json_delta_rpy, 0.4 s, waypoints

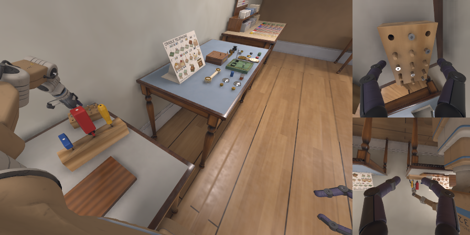R 371 -261 125, 0 85 -53, -100 0 0, 46, tips 0 -32 145, 0 31 146. L 358 748 49, 28 9 -96, 42 88 21, 116, tips 0 67 146, 0 -66 147. Base. Head 28 44. Camera 97 40 554, 63 34 -70, 47 -88 0

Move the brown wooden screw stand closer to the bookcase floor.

{"right": {"position": {"x": -0.2, "y": 0.0, "z": 0.1}, "rotation": {"roll": 0.1, "pitch": 0.0, "yaw": 0.0}, "thumb": {"thumb_x": 0.0, "thumb_y": 0.1, "thumb_z": 0.0}, "index": {"index_x": 0.0, "index_y": 0.1, "index_z": -0.1}}, "left": {"position": {"x": 0.3, "y": -0.1, "z": -18.9}, "rotation": {"roll": -0.1, "pitch": 0.1, "yaw": 0.0}, "index": {"index_x": 0.0, "index_y": 0.6, "index_z": -0.2}}, "base": {"forward": 0.1, "left": 0.0, "turn_left": 0.0}}
